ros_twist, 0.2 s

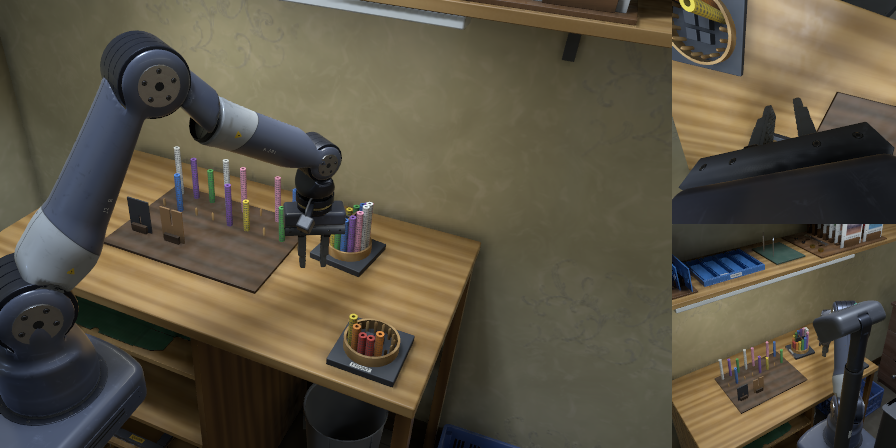R 468 -267 124, 0 0 -100, -49 87 0, 28. Base. Camera -399 -630 831, 78 29 -55, 38 -93 5

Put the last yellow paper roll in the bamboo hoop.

twist: {linear: {x: 0.139, y: 0.190, z: 0.007}, angular: {x: -0.03, y: 0.03, z: -0.46}}
gripper: {position: 0.028}
cmd_vel: {linear: {x: 0.000, y: 0.000}, angular: {z: 0.00}}
